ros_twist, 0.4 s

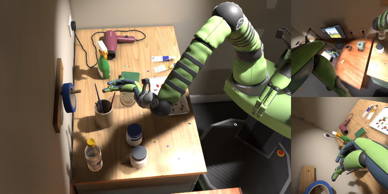R 640 -545 332, 47 -85 -22, -83 -35 -44, 37, tips 15 15 147, 23 66 144, 6 67 144. L 440 -38 512, 0 0 -100, -100 0 0, 118, tips 15 27 141, 23 -110 144, 6 -110 144. Camera 1170 8 1329, -48 -34 -81, -63 78 4

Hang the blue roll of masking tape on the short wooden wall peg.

right_twist: {linear: {x: -0.023, y: 0.025, z: 0.007}, angular: {x: 0.00, y: 0.00, z: 0.00}}
right_gripper: {position: 0.037}
right_thumb: {thumb_x: 0.000, thumb_y: 0.000, thumb_z: 0.000}
right_index: {index_x: 0.000, index_y: 0.000, index_z: 0.000}
right_middle: {middle_x: 0.000, middle_y: 0.000, middle_z: 0.000}
left_twist: {linear: {x: 0.000, y: 0.000, z: 0.000}, angular: {x: 0.00, y: 0.00, z: 0.00}}
left_gripper: {position: 0.118}
left_thumb: {thumb_x: 0.000, thumb_y: 0.000, thumb_z: 0.000}
left_index: {index_x: 0.000, index_y: 0.000, index_z: 0.000}
left_middle: {middle_x: 0.000, middle_y: 0.000, middle_z: 0.000}
